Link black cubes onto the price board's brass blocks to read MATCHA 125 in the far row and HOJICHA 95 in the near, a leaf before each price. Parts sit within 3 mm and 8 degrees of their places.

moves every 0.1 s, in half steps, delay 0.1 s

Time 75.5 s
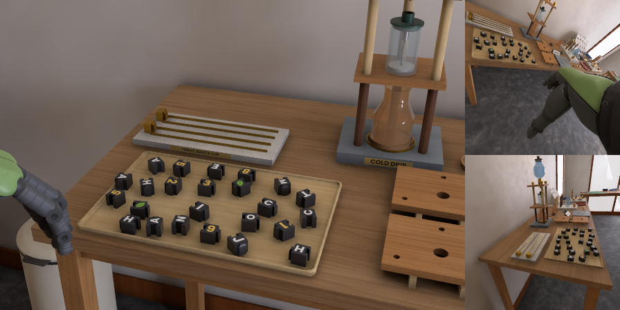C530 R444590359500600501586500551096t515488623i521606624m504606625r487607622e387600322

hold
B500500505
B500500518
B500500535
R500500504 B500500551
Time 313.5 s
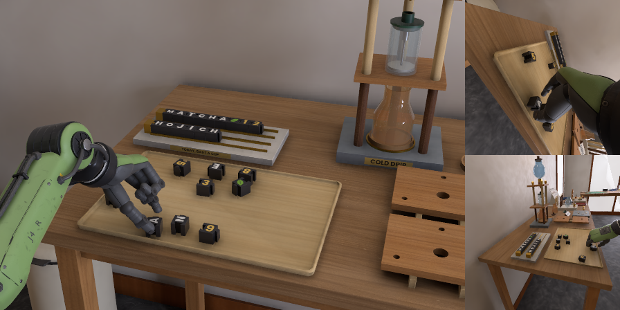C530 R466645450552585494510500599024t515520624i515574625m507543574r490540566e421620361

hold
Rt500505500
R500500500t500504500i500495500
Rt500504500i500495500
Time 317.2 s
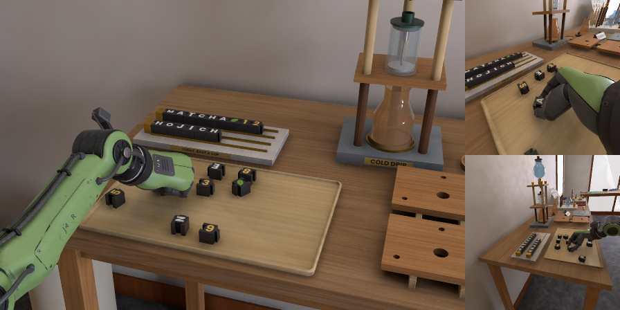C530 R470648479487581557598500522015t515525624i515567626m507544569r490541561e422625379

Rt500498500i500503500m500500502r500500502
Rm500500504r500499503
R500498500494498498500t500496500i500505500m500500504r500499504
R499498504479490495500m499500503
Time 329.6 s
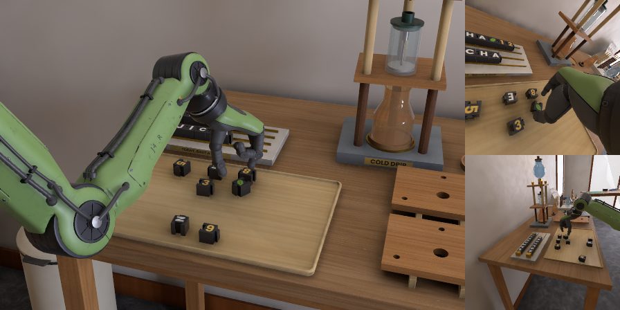C530 R501640480501600500589499546027t514518624i515575626m506544574r490540566e447616406

hold
hold
R504512501
R506526502497498500500
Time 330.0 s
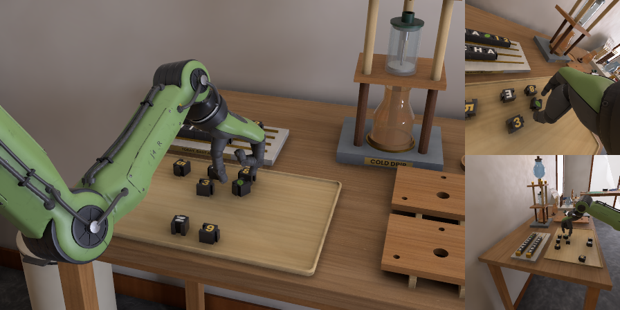C530 R502641479500600501590500543027t514518624i515575626m506544574r490540566e447616405

R503530502497496500500
R500522503t501505500i500495500
R500512500i500494500
R498504499501500498500t501505500i500494500
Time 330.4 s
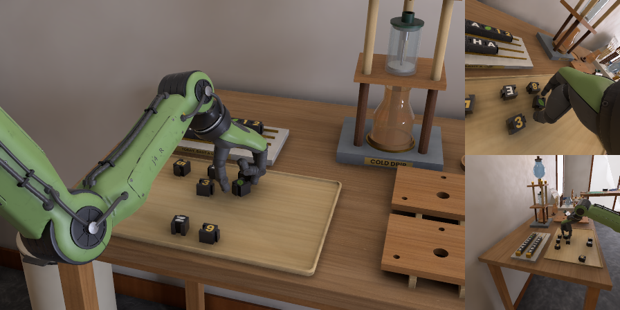C530 R503646479500600500589500545025t515519624i515574626m506544574r490540566e446616405

Rt500504500i500494500
R500500500500500500500t500504500i500494500
Ri500494500
Rt500501500i500497499
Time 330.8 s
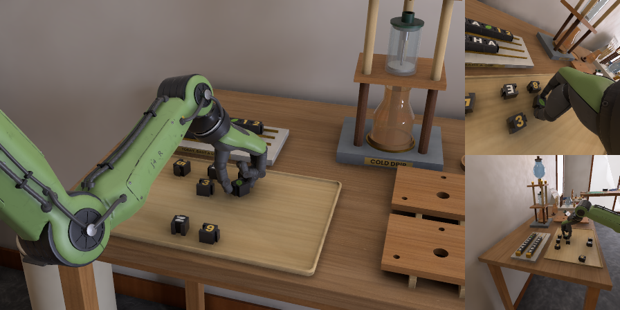C530 R503647479500600500589500545017t515524624i515567626m506544574r490540566e446617404

Rt500504499i501495498m500499498r500501499
R500496500m500500497r500500497
R500474500500502500500t500506499i500494499
R499456494500506500500t500506499m500500497r500500497
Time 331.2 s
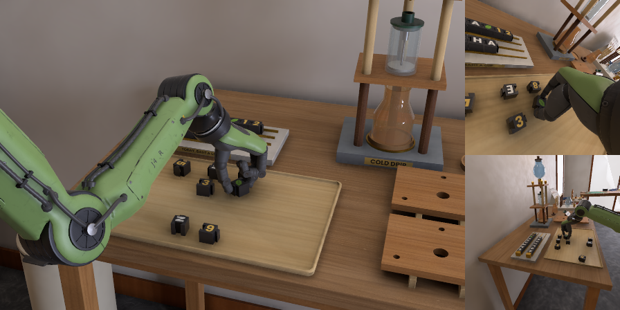C530 R503647479500600500589500545016t515524624i516566625m506544573r490541564e446617404

R497472473500512500500
R499502454500514500500i501494499m500500497r500501498
R499528464
R499536487498498499500
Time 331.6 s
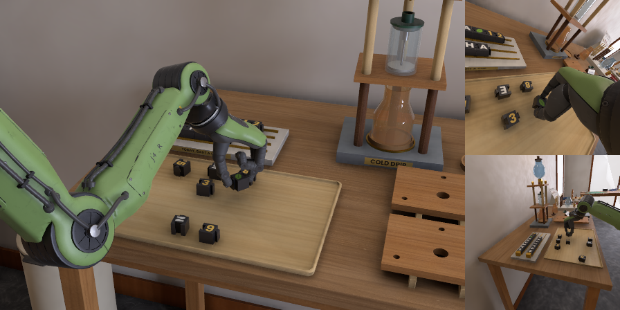C530 R502642474500600500592500538015t515524624i515565626m507544570r490541561e448616400

R499524502491480496500
R496510505480464490500
R496502505475450484500
R495502504474442478500
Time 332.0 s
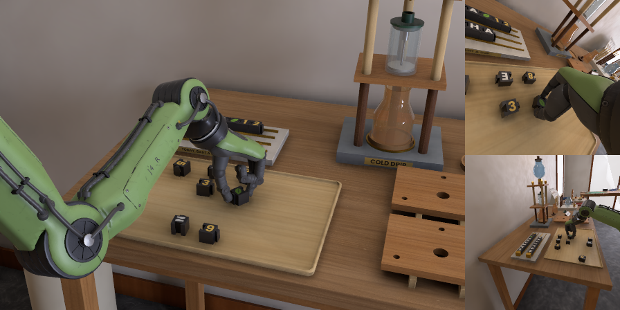C530 R502647472504600493587500550015t515524624i515565626m507544568r490541561e446617399

R492504501474438474500
R490504503477438471500
R492506501479440468500
R493506500482444467500
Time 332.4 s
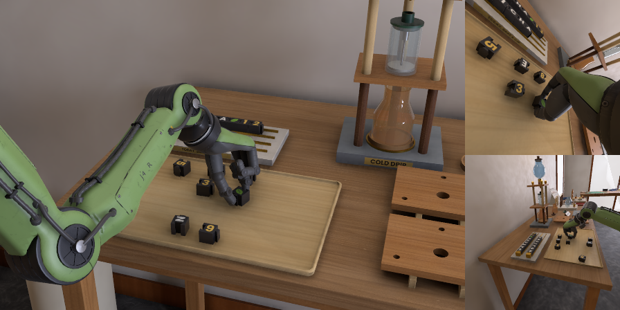C530 R502647472529594481556499583014t515525624i515564626m507544568r490541561e443619397

R492506497486452468500
R494506498490464473500t500504499i500497499
R497504498495480484500t500501500i500499500
Rt500499500i500501500
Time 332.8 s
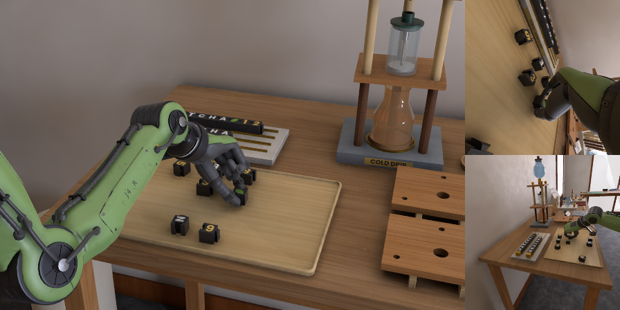C530 R501648472555582487524500597014t515526624i515564626m507544568r490541561e439621391

Rt500497500i500502500
R499500502500500500500t500496500i500503500
Rt500496500i500504500
Rt500498500i500505500m500500502r500500502
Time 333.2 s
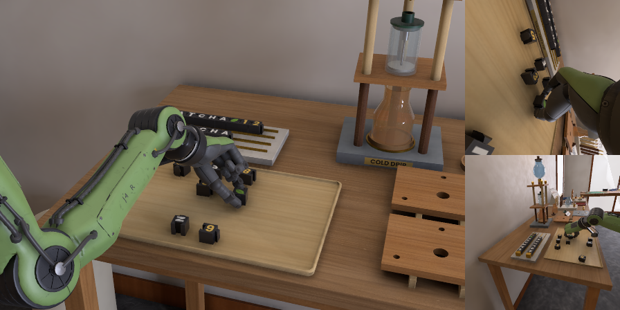C530 R501648472558581488521500598017t515523624i515567626m507544568r490541561e439621390

R500500500t500501500r500499503
R502500501500504503500t500499500i500504500m500500502r500499504
R503498502504520515500t500497500i500504499m500500502
R505496504510538527500m500500504r500500502
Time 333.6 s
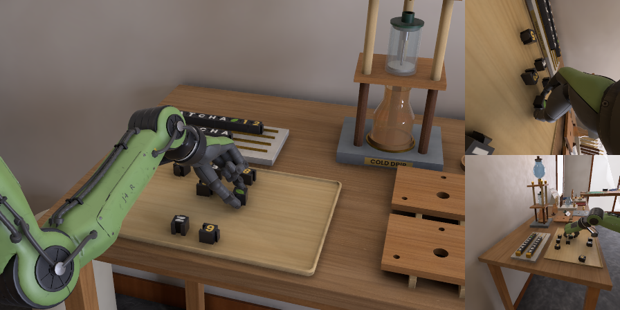C530 R501648472557581487522500598021t515522624i515572626m507544570r490540563e439621390

R508494503517556537500i500502500
R510494503524572542500r500500501
R511494498529580541500
R510496497536582536500
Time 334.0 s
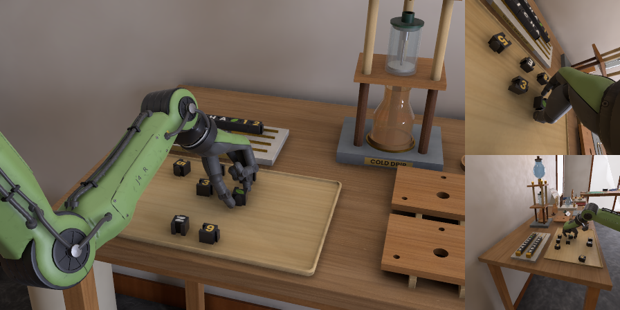C530 R502648472528594481557499582026t515519624i515575625m507544574r490540565e443619397

R506496495540582529500
R505498494547580524500t500503500i500497500
R501500491554572517500t500505499i500495499m500500499r500500499
R503500490556562511500t500503500i500497500m499500500r500500501
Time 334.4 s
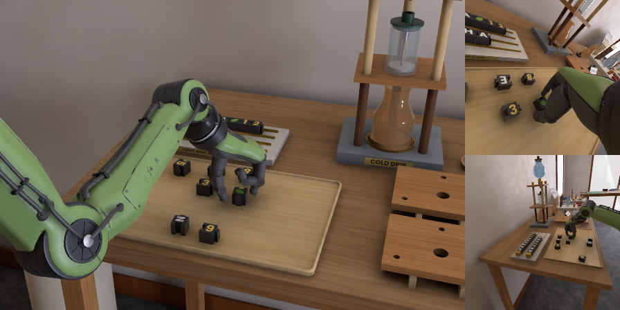C530 R502647472499600504594500534025t515519624i515575626m507544574r490540566e446617397

R500500490551546508500t500503500i500496500r500500499
R497500493545530503500t500499501i500501501m500500501r500500501
R498500496527514500500i500501500
R498500499510504500500
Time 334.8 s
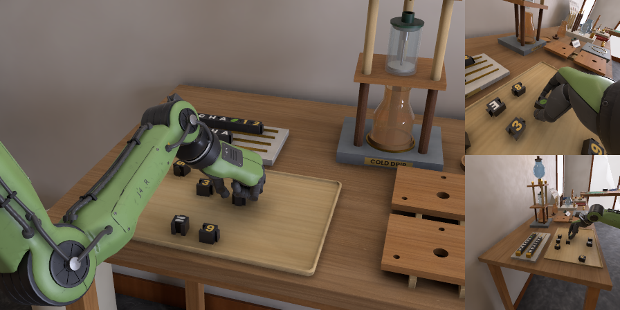C530 R502647472501591541600500499020t515523624i515571626m506544574r490540565e444618386

R502500501
hold
hold
R501498498493500500500
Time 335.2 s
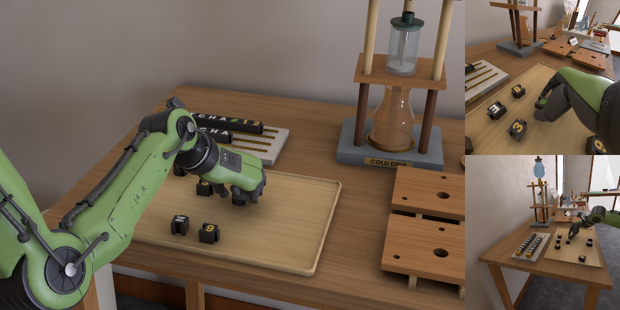C530 R502647472501589546600500497022t515521625i515572625m506544574r490540566e444618384

R502498497489498502500t501505500i500496500
R501500498492498501500t501506500i500495500
Rt500506500
R500500500t500505500i500495500
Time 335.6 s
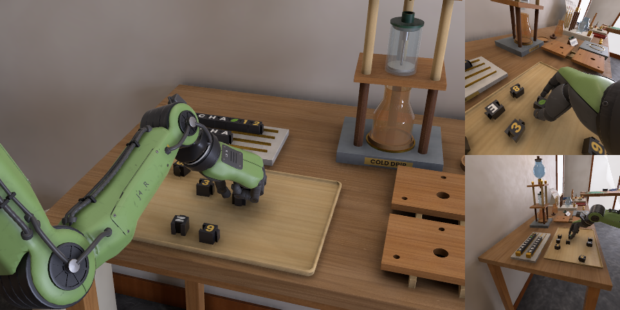C530 R502647471501591541600500498017t515525625i515570626m506544574r490540566e445618386

Rt500505500i500495500
Rt500505500i500495500
Rt500502499i500498499
Rt500504498i500495498m500500498r500500498
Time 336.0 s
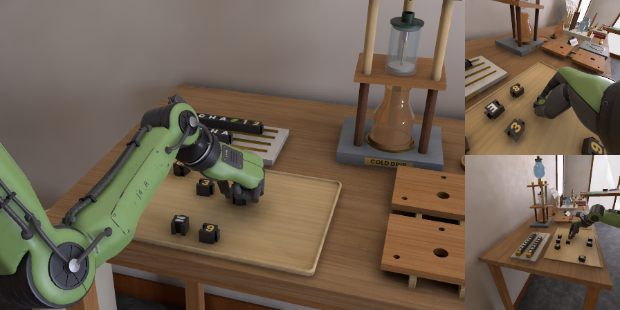C530 R502647471501591541600500498011t515529625i515566626m506544574r490540566e445618386

R500500500496498499500m500500497r500500497
R500500503481486499500t500506499i500494499
R501498508462474497500m500500497r500500497
R502498511453458493500
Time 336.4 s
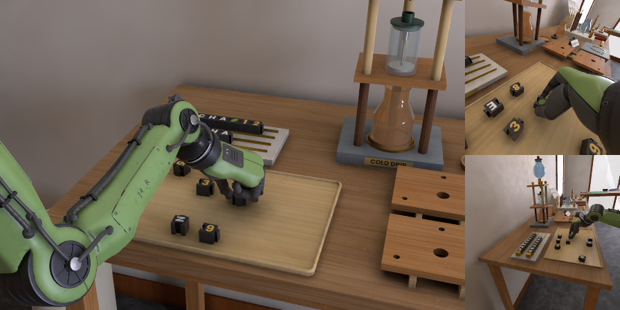C530 R503647471500594535600499502011t515529624i515565625m507544572r490540564e445618388

R500500510451444489500i501495499m500500497r500501498
R497502508453438486500
R495502506459434482500
R495502506464432479500
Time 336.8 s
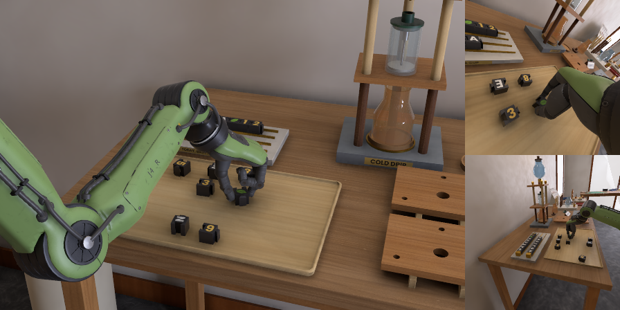C530 R503647472501600500592499539010t515529625i515565625m507544569r490541561e447617398

R494504505469434475500
R493504503476444475500
R493504500481456479500t500504499i500496499
R496504499489474487500t500501500i500499500
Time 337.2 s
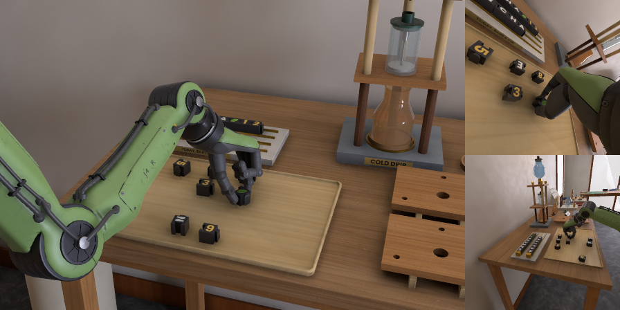C530 R502647472522596482564499577010t515529625i515565626m507544568r490541561e444618398

Rt500499500i500501500
Rt500498500i500502500
Rt500496500i500503500
Ri500503500
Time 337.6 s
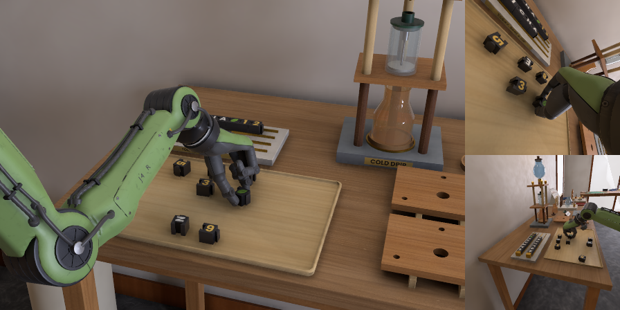C530 R502648472530593480555500584012t515528625i515566626m507544568r490541561e443619397

Rt500497500m500500502r500500501
Rm500499503r500499503
R500498503502502501500i500501500m500499504r500499504
R496494505505512506500
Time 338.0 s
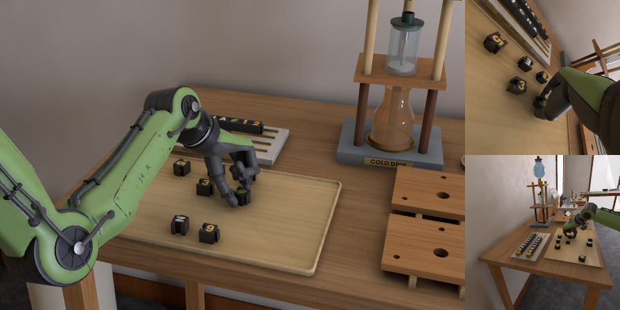C530 R502648472530593481555500584017t515525625i515569626m507543571r490540563e443619397

R495492506509520511500m500500502r500500502
R496494505506516509500m500501502
hold
hold
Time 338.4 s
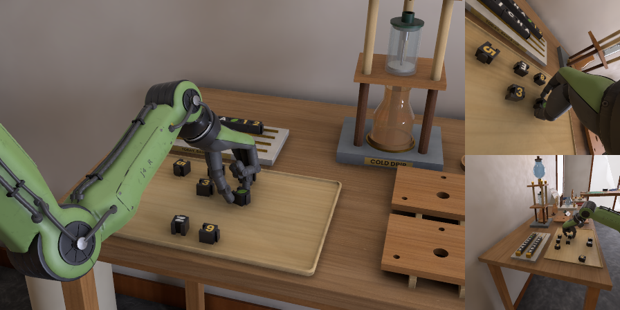C530 R501647473522596482563500577017t515524625i515570626m507543573r490540566e444618399

hold
R501500498t501505500i500495500
Rt501506500i500494500
Rt500506500i500494500
Rt500505500i500494500
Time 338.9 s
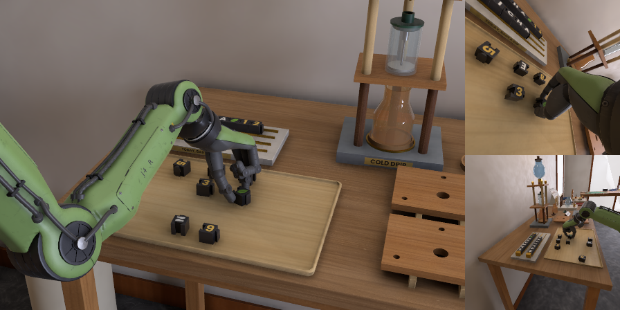C530 R501647473522596482563500577011t515528625i515566626m507544574r490540566e444618399

Rt500504499i500495499
Rt501509497i502489497m500500498r500500498
Rt502515495i503484494m500500497r500500497
Rt502516495
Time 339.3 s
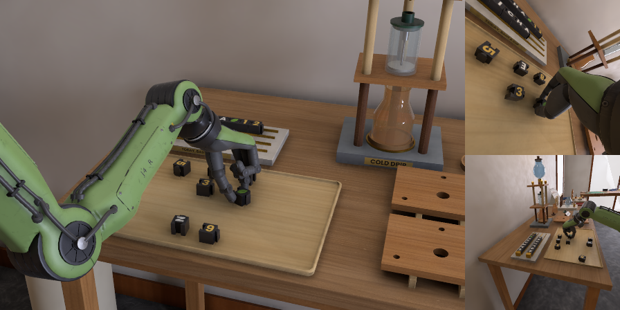C530 R501647473522596482563500577010t515529625i515564626m507544573r490540565e444618399

R500496500500502500500t501518495i502484495m500500497r500500497
R499478502500504500500m500500497r500500497
R498458506m500500497
R497450535500496500500t502517495m500500497r500500497
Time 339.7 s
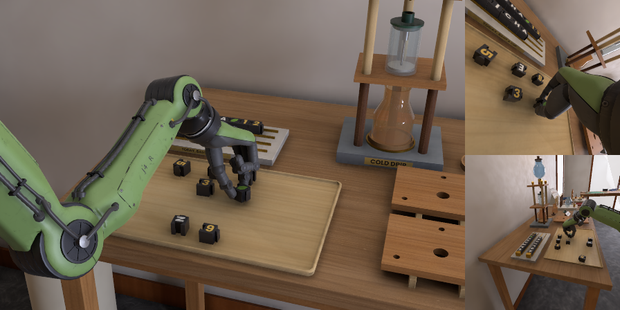C530 R501644473522596482564500576009t515530624i515564626m507544569r490540561e445618399

R496454566500486500500
R495470592500476500500m500500497r500501497
R492490606500472500500
R493500611500472500500m500500497
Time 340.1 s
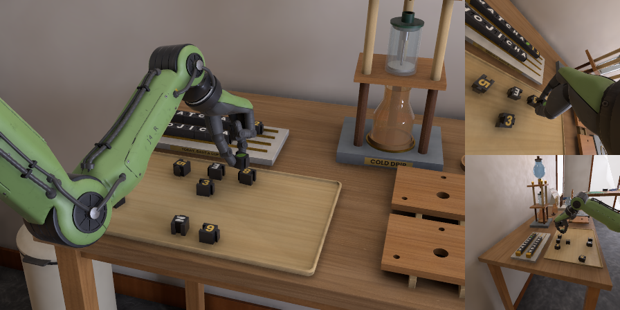C530 R501636489524596484554500584009t515530624i515564626m507544566r490541558e445615413

R493500611500474500500m500500497r500501499
R492500603500476500500
R493502591501480498500
R494506572503486500500m499501500r499501499
